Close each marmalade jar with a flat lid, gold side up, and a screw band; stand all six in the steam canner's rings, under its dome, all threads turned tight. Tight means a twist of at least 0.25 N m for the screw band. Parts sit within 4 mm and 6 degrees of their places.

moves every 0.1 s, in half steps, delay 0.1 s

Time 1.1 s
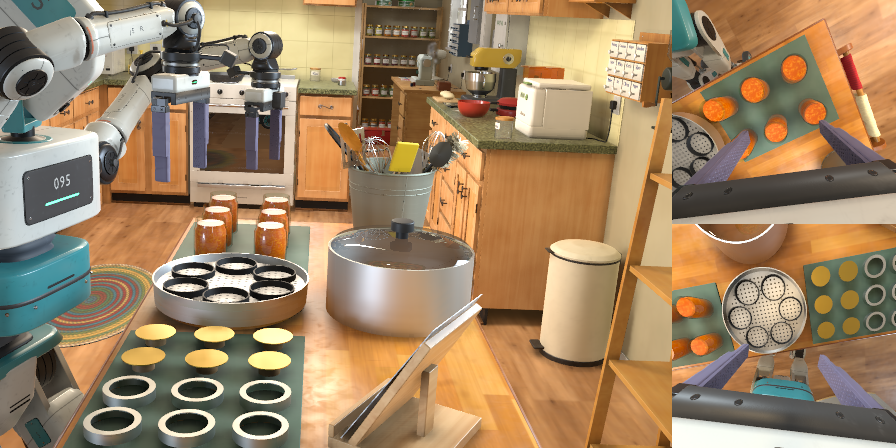C515 R436572602500600500471500404128e386522549 L463587714500600500529500596128e394540736

hold
B501500505
B502500518
B504500534
L499500504 B506500549
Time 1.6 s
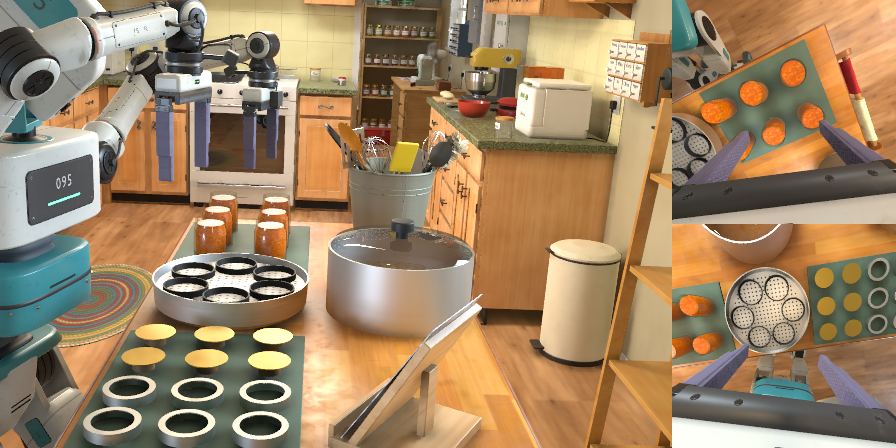C515 R438571607500600500476500403128e391522551 L458587720500600500524500597128e388540738

R501500503 B508500559
B508501565
R499500502 B508501566
L497500501 B507501561
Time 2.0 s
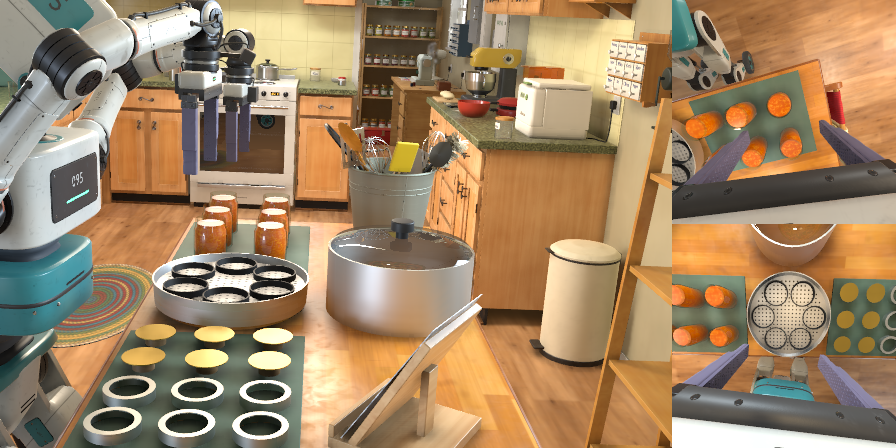C515 R442571625500600500495500400128e407522561 L440587740500600500505500600128e368540744

B506500552
R501500498 L501500498 B505500538
B503500522
L503500499
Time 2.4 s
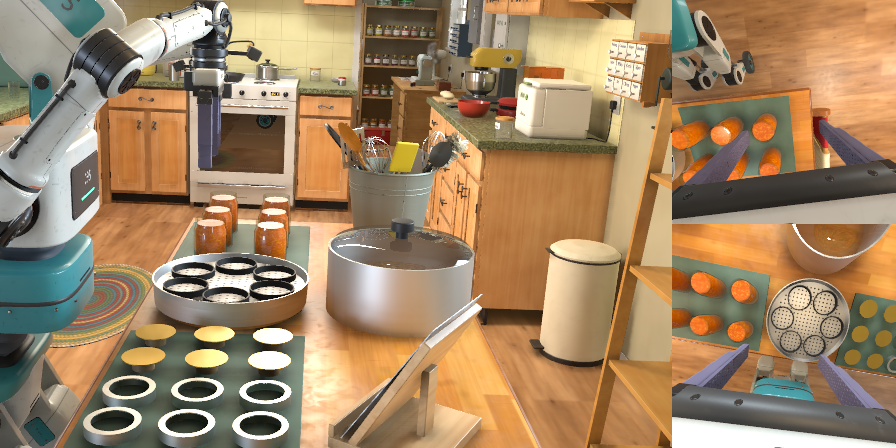C515 R443571636500600500507500400128e416522569 L427587750501600500493500600128e355540745

R501500498 L503500499
hold
hold
hold
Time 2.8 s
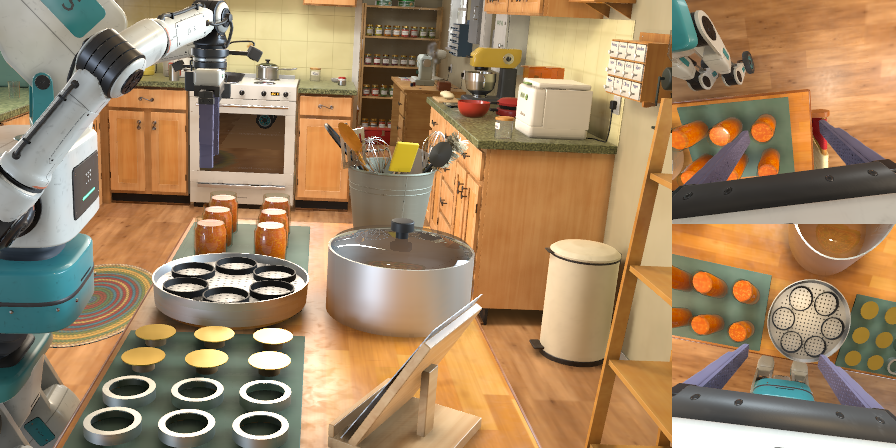C515 R443571636500600500507500400128e415522568 L427587750500600500493500600128e355540745

hold
L502500501
L505502504501502496500
L512504508505506493500
L521504514508510490500e494498498
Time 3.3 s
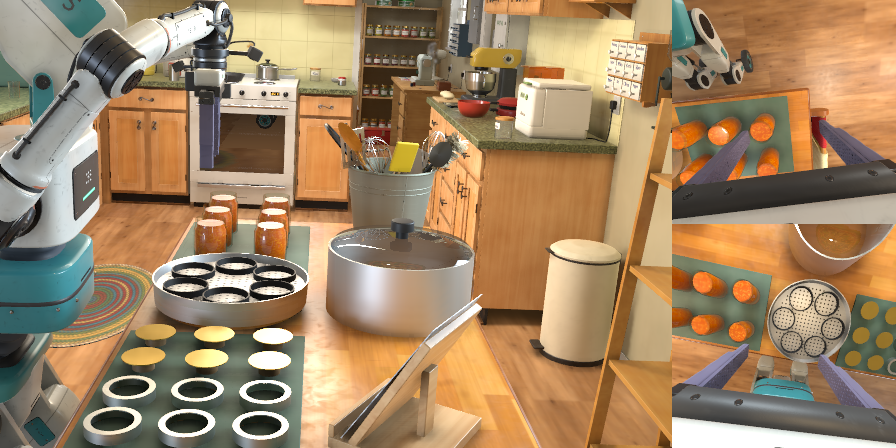C515 R443571636500600500507500400128e416522568 L429588751503600502495499600128e355541746

L529504519511512487500e492496497
L536504524515516482500e489502500
L541502527516520478500e487504502
L548498532519524477500e485504501
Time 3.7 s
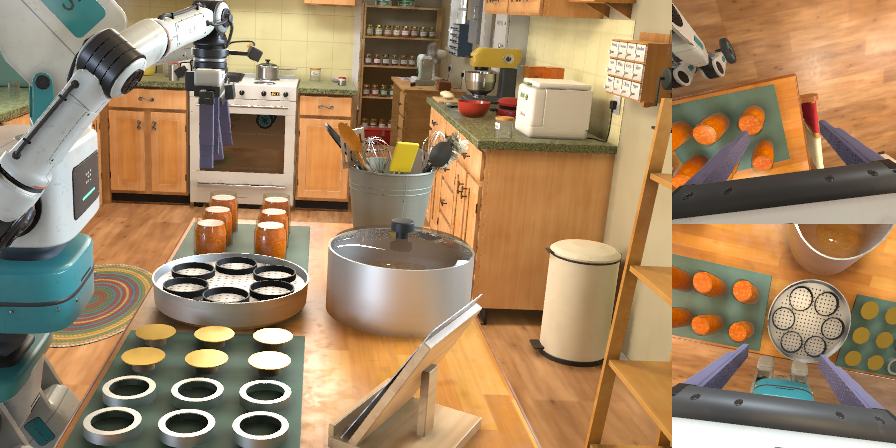C515 R443571636500600500507500400128e416522568 L436588756516598511506488599128e353541745

L556494535526528475500e485506501
L560488534531534473500e480508502
L565480532534538470500e478508503
L569472527539542469500e478508503
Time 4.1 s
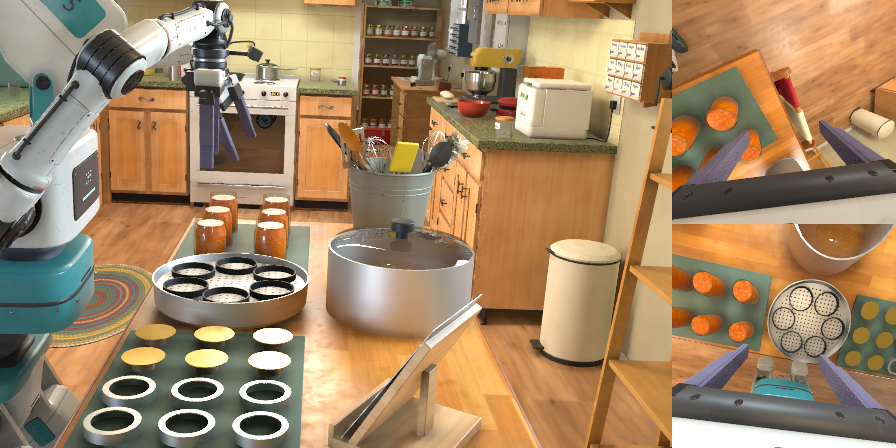C515 R443571636500600500507500400128e416522568 L450586763540588525526463589128e349542745

L572462519543546469500e478510503
L571452508547548468500e476512502
L569444497552552468500e476514502
L565436483558556468500e475516504
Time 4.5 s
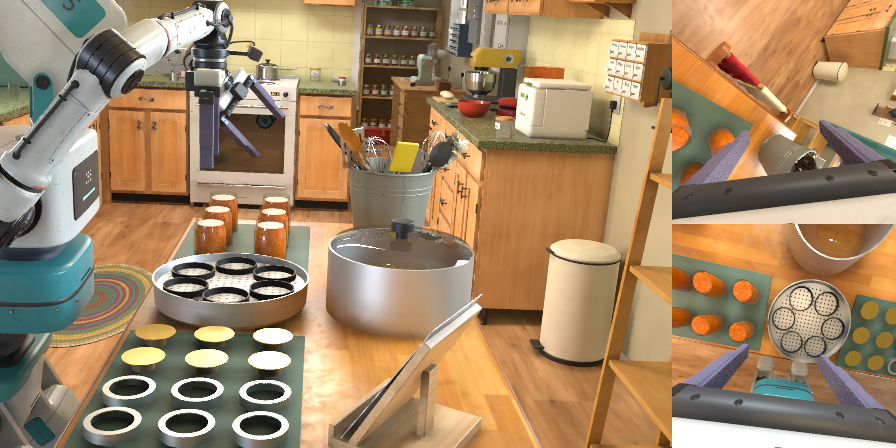C515 R443571636500600500507500400128e416522568 L465576766569565532541428556128e344544746

L559428472565556468500e475516504
L550426467569554467500e475518504
L537428468575550467500e473522503
L521434469582548467500e473526505
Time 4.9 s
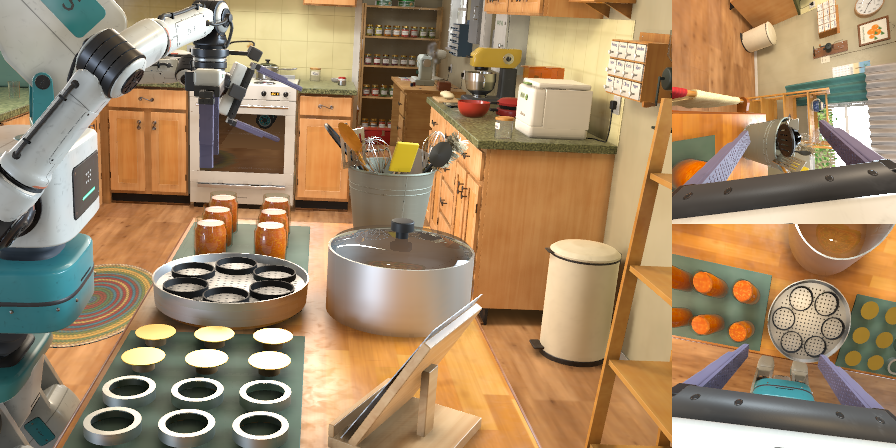C515 R443571636500600500507500400128e416522568 L476562760591534525535406502128e340547746

L508442465585546469500e474532508
L498454459585542471500e476534508
L485462452581540469500
L470462453572538470500e473532503
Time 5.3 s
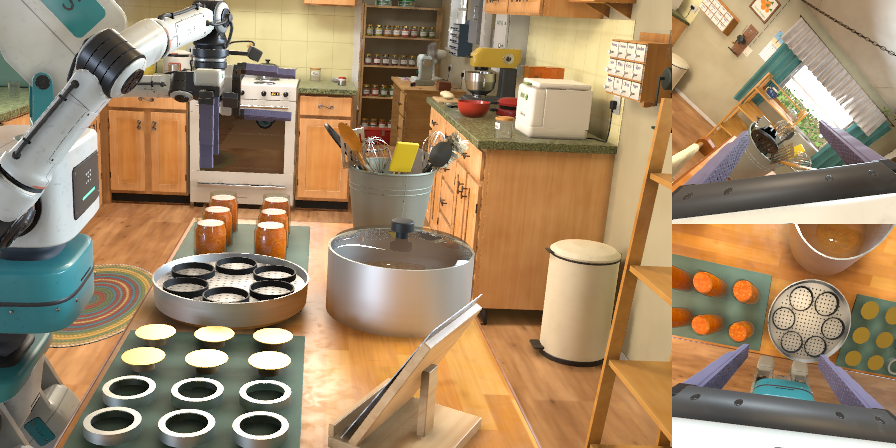C515 R443571636500600500507500400128e416522568 L476549750600498499498428430128e333555748

L456466461561534473500e474530501
L447478469551532476500e475528499
L442490477547530481500e475528498
L438510484542528489500e475530498
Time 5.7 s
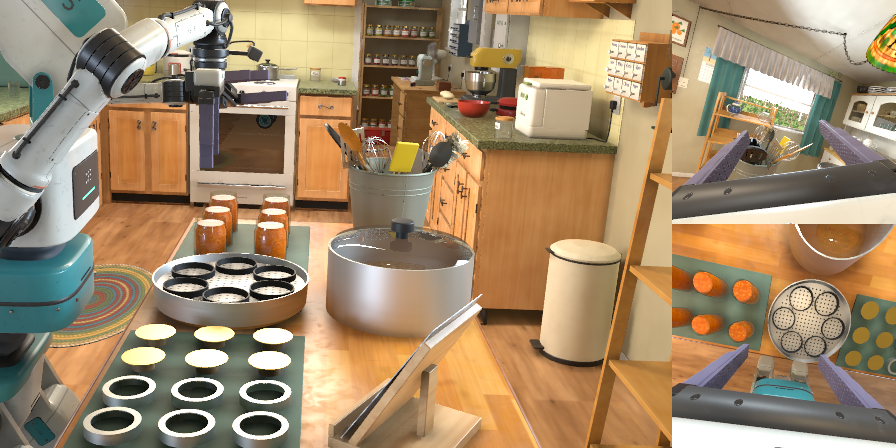C515 R443572636500600500507500400128e416522568 L465544743595486471468466411128e327561748

L436532488539528497500e477530498
L435550492538526501500e482526498
L437564497534524506500e482524496
L439572499530522511500e484524497
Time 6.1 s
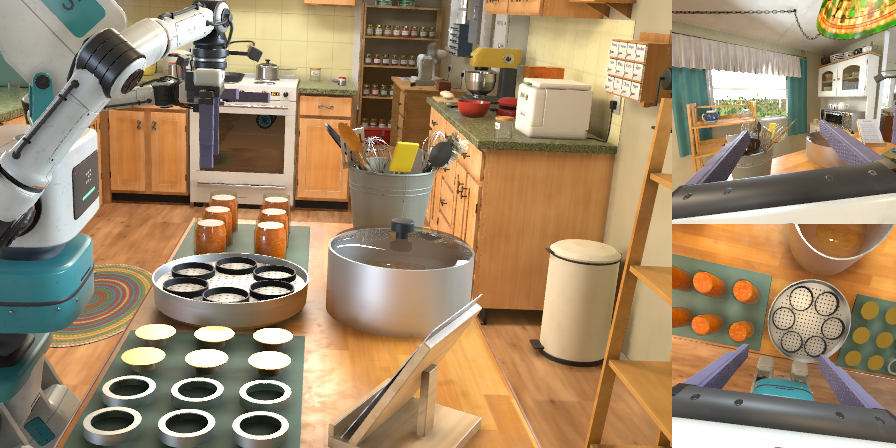C515 R443571636500600500507500400128e416522568 L452553740588495453452489413128e323566747

L441576505527520514500e491528501
L442576507524520515500e493528502
L446576508520518516500e496520501
L452570510517514517500e492516497
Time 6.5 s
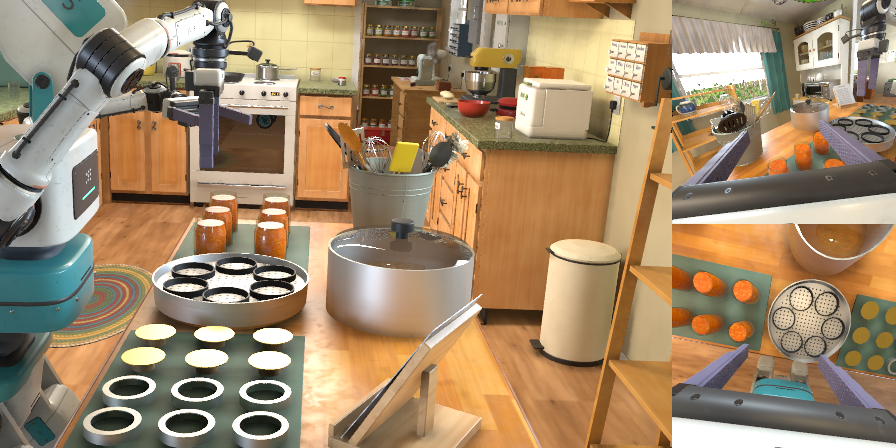C515 R443572636500600500507500400128e416522568 L438572741578516439438501421128e320574747

L454562509515512516500e494514498
L459554509512510515500e499518502
L467544509508508513500e501516503
L475534506507506511500e498506499
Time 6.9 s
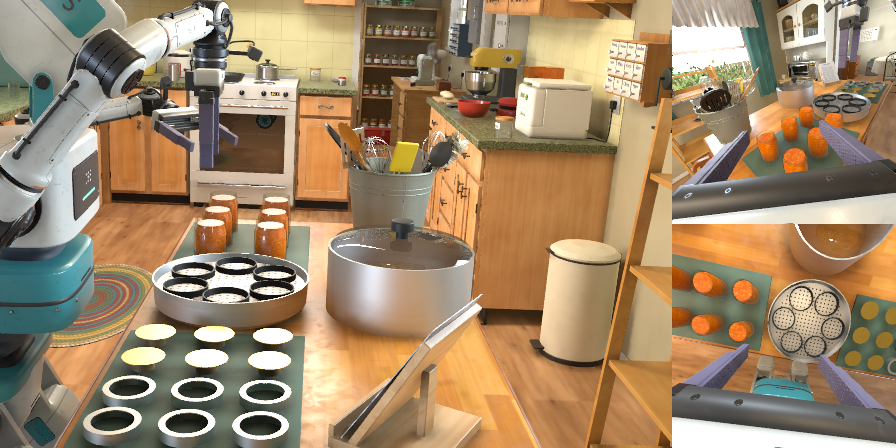C515 R443571636500600500507500400128e416522568 L429583743571529436433501426128e319577746

L482526502506506508500e500502500
L489514502e500502500
Le500500500
hold
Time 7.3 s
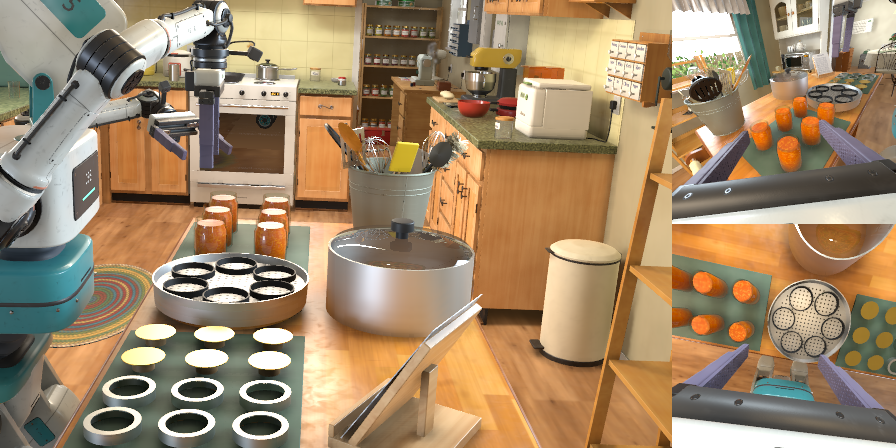C515 R443571636500600500507500400128e416522568 L426588744568534435431500428128e319578746

hold
hold
R498508487500496500460 L500516500500500500480
R494518468500492500460 L500536500
R491532442500486500460 L500562500
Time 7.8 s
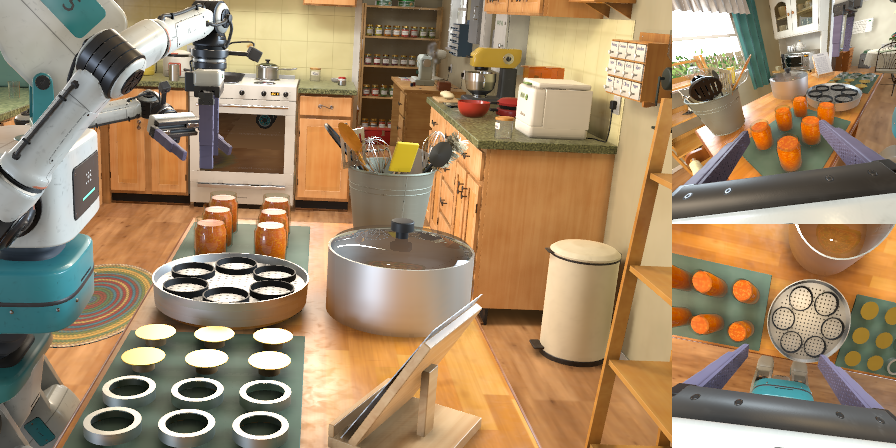C515 R443572635500600500509500400128e416522567 L426589744568534435430500428128e319578746

R490542422500482500500e504506410 L500586500
R487548411500478500463e501512401 L500596500
R485552405499478502500e499520400 L500594500
R485554404499478502500e497528401 L500572500
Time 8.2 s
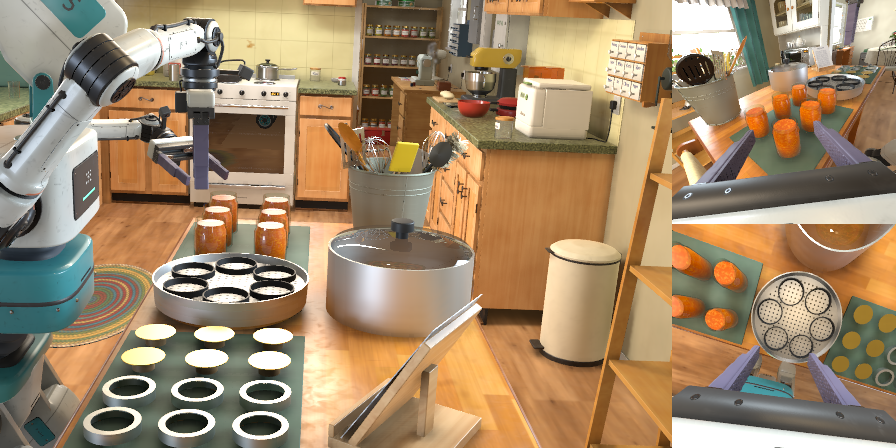C515 R440582616501600500524500403088e417525542 L426609744568533434430500428108e318581746

R485554405499476502500e491536406 L500546500
R485552405497476501500e488540409 L500522500
R487552406498478499500e483546411
R487552406500478500500e476552411
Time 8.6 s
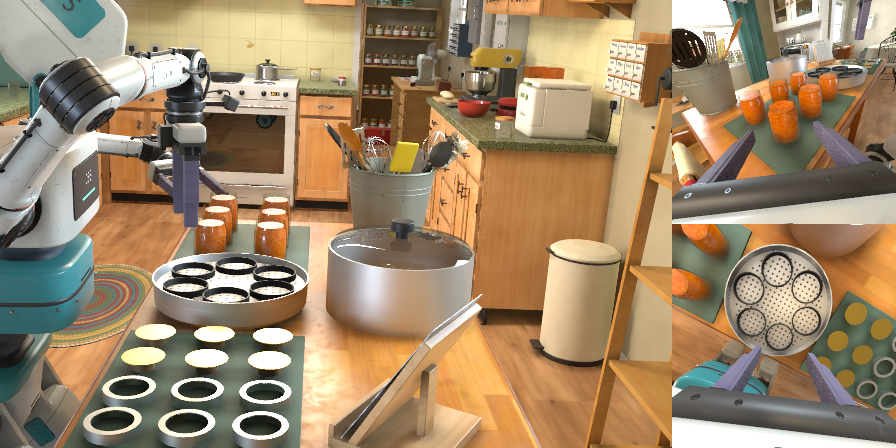C515 R437594595501600500541500409083e414534521 L426618744568534435430500428108e319582746

R485552404497476501500e471558415
R485552404497476501500e465562420
R486554408497478501500e459566424
R487562417497478501500e460566435
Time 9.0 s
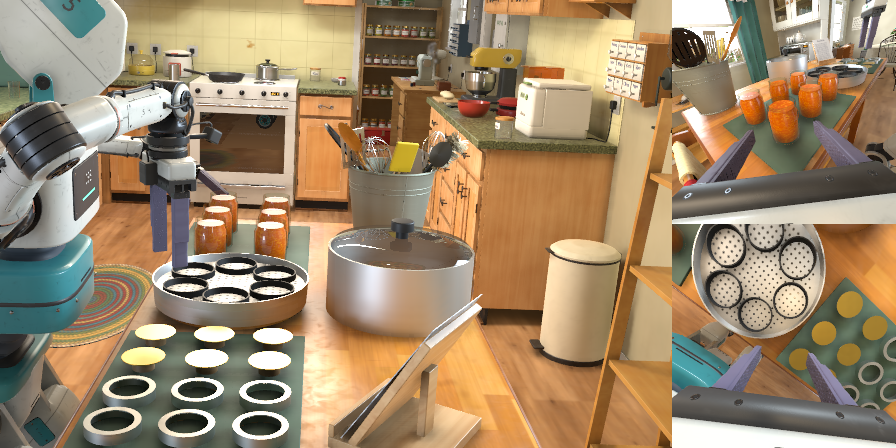C515 R434606574500600501557500418083e406549502 L426618744568534435430500428108e319582746

R490566433498478499500
R493554459498484499500 L499500502
R497538484498490499500
R501520498
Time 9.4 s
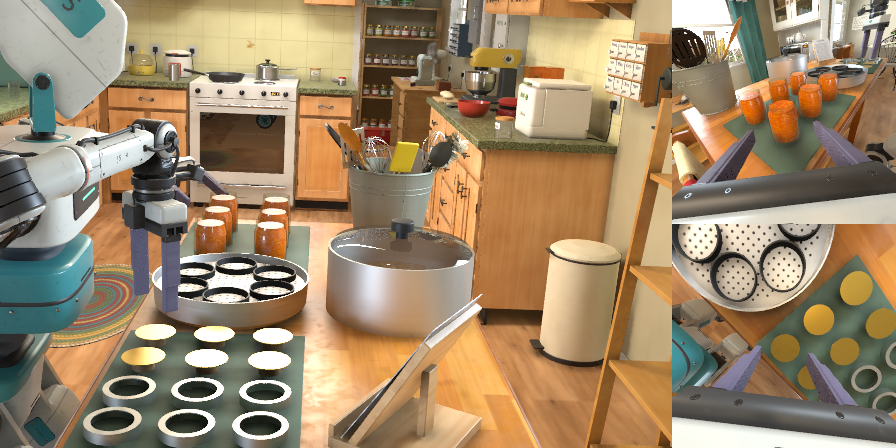C515 R433619562500600500568500426083e400559494 L426618744568534435431500428108e319582746

hold
R500500500499500502500
hold
R500500500500500500500
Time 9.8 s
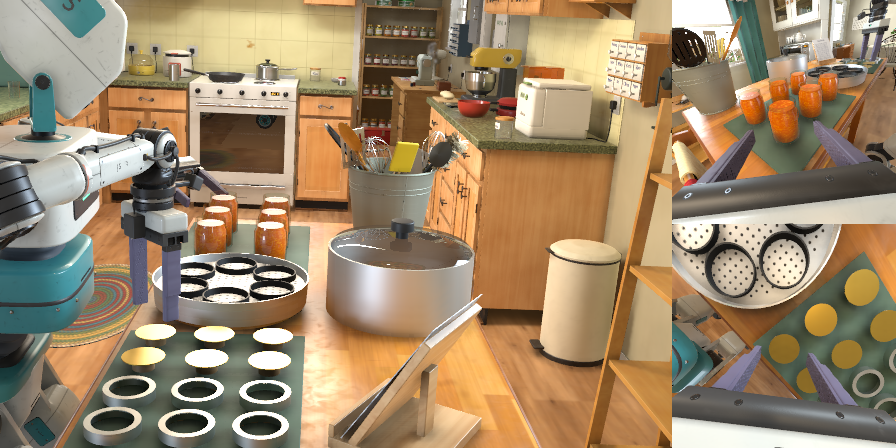C515 R433621562500600500569500427083e401559494 L426618744568534435431500428108e319582746

hold
R500500500
Re500490500 L500502500e500496500
R500502500e501484498 Le502486501
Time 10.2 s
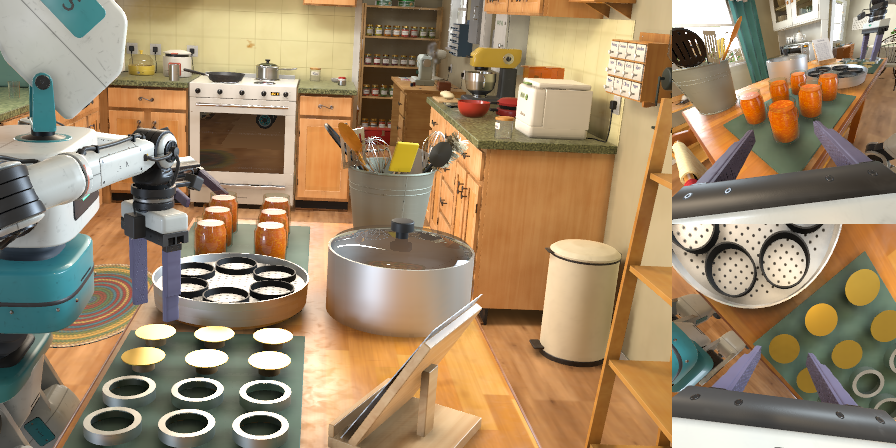C515 R433621562500600500569500427083e401559494 L426618744568534435431500428108e319582746

Re501482498 Le504478501
Re503480497 Le504476501
Re503476497 Le505472504
Re503474497 Le507468505
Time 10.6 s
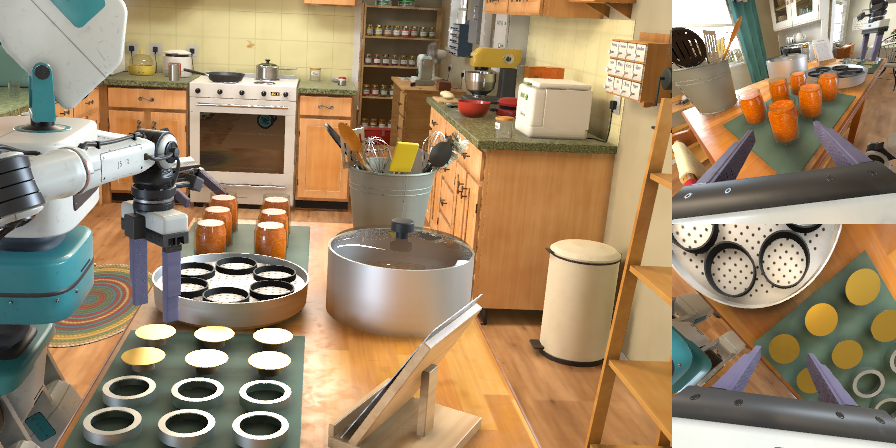C515 R433621562500600500569500427083e401555493 L426618744568534435431500428108e319578747

Re505474498 Le507468505
Re504474499 Le507468505
R500500500e504476499 Le507470505
Re504478499 Le507474505
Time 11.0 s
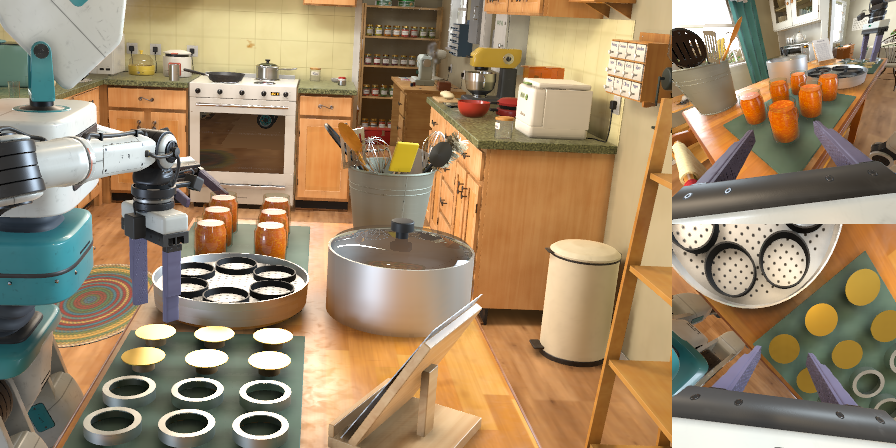C515 R433621562500600500569500427083e402548493 L426618744568534435431500428108e321570748

R500498500e503480499 Le506476502
Re503484499 L500500500e504482501
L500498500e502488501
Le500494500
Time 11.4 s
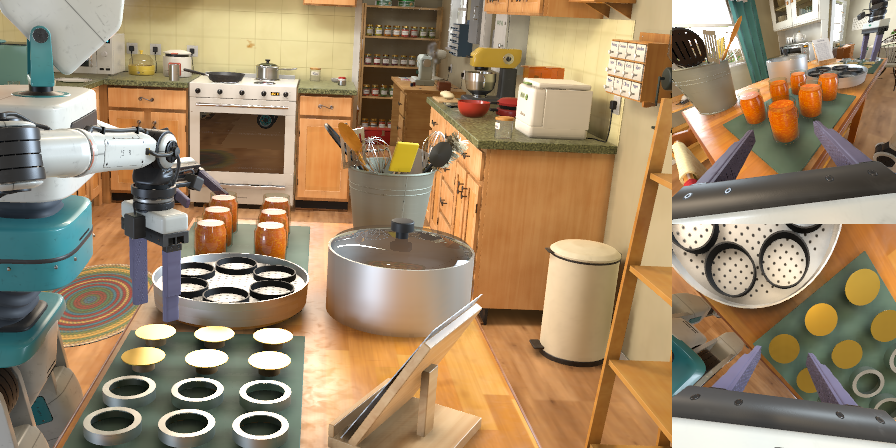C515 R433621562500600500569500427083e403544493 L426618744568534435431500428108e323566749

hold
hold
hold
hold
R500506500 L510506491500500500490
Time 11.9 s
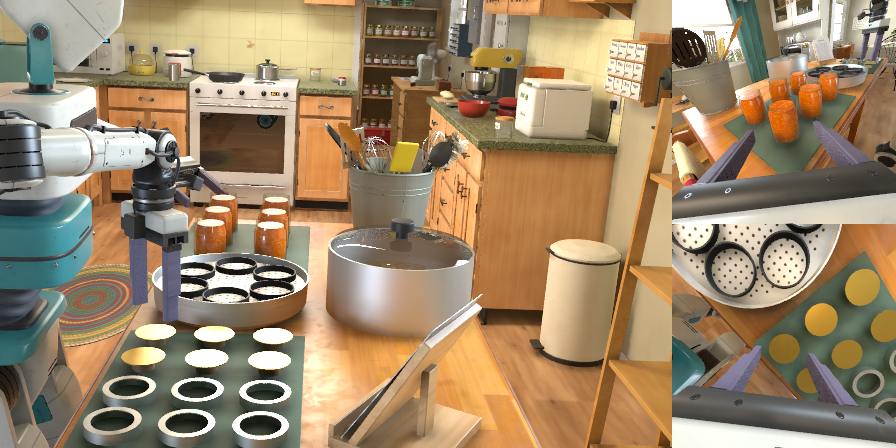C515 R433621562500600500569500427083e403545493 L426618744568534435431500428108e323566749

R500514500 L523512478
R500520500 L536518464
R500524500 L546522453
R500526500 L552526449
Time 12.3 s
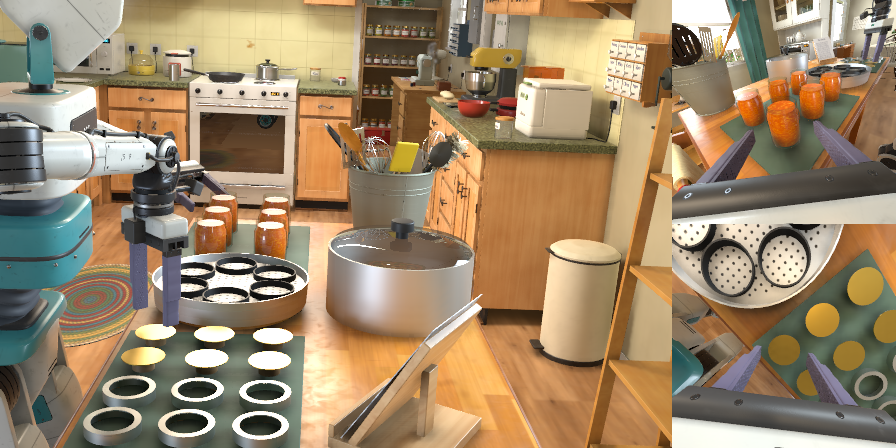C515 R433624562500600500569500427083e404546493 L432621738568534435430500428099e327566751

R503526499 L552526450
R503522499 L541520462
R500516500 L526512475
R500508500 L511506487
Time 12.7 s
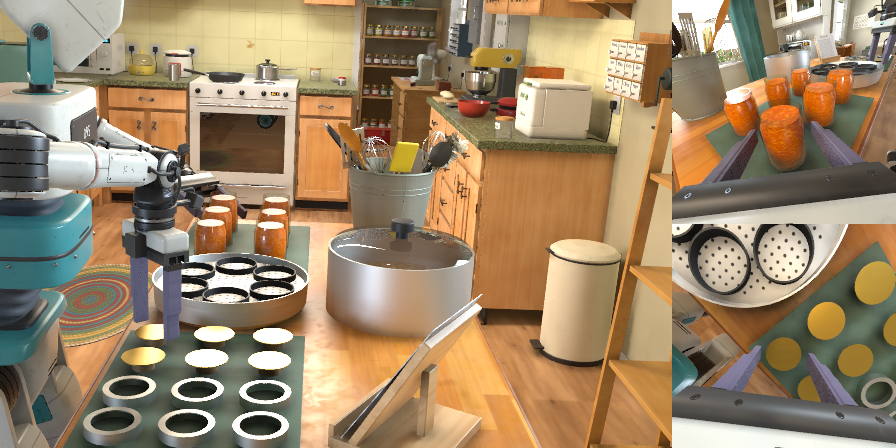C515 R433630561500600500569500427083e405548493 L442626728568534435430500428098e333567753

R500502500
R500500500
R500500500500500500460 L500500500500500500460
R500500500500500500460 L500500500500500500460
R500500500500500500460 L500500500500500500460
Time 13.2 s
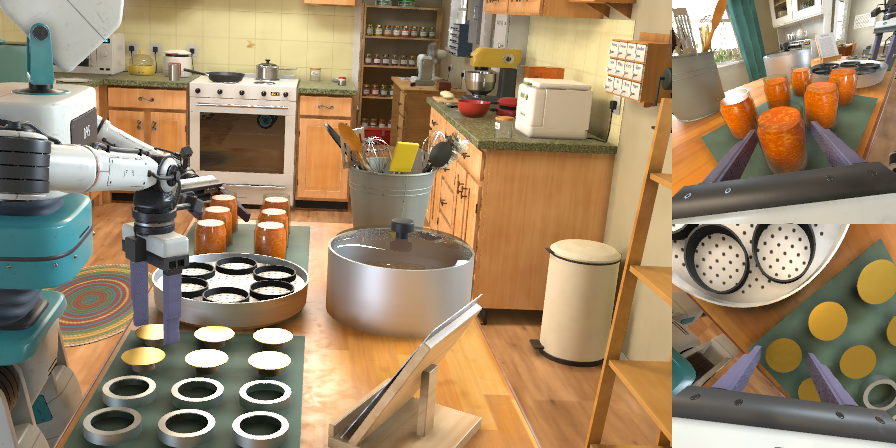C515 R433630561500600500569500427083e405548493 L443626727568534435431500428098e333567753

hold
L500500500500500500460
R500500500500500500460 L500500500500500500460
R500498500500500500490 L500496500500500500490
